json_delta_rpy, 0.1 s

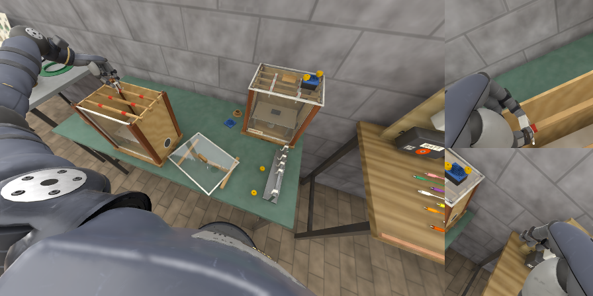R 496 -355 1274, 0 0 -100, 100 0 0, 96, tips 15 -12 123, 21 106 124, 4 106 125, -13 107 122, -28 104 102. L 492 658 1050, 2 -30 -95, -100 1 -2, 5, tips 16 -33 124, 16 -61 125, 6 -45 62, -10 -43 56, -22 -42 50. Base. Head 21 56. Camera 116 25 1419, 52 20 -83, 36 -93 0

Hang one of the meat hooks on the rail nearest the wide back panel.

{"left": {"position": {"x": -0.3, "y": 0.0, "z": -2.2}, "grip": 0.00}}
